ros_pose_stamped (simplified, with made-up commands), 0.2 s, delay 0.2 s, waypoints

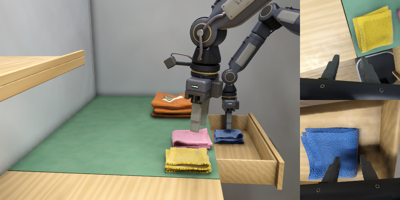R 379 -438 713, 0 15 -99, 1 -99 -15, 40. L 527 209 938, 8 -3 -100, -35 -94 0, 43. Base. Camera 545 964 1192, 13 -96 -25, -99 -13 -2
right_pose: {position: {x: 0.3792, y: -0.4383, z: 0.7128}, orientation: {x: -0.997, y: -0.004, z: 0.001, w: 0.073}}
right_gripper: {position: 0.0400}
left_pose: {position: {x: 0.5269, y: 0.2095, z: 0.9375}, orientation: {x: 0.983, y: -0.180, z: 0.042, w: 0.008}}
left_gripper: {position: 0.0430}
base: {forward: 0.0000, left: 0.0000, turn_left: 0.000}

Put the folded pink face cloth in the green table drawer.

right_pose: {position: {x: 0.3790, y: -0.4385, z: 0.7159}, orientation: {x: -0.997, y: -0.004, z: 0.003, w: 0.075}}
left_pose: {position: {x: 0.5268, y: 0.2100, z: 0.9375}, orientation: {x: 0.983, y: -0.176, z: 0.042, w: 0.009}}
base: {forward: -0.0006, left: 0.0006, turn_left: 0.000}
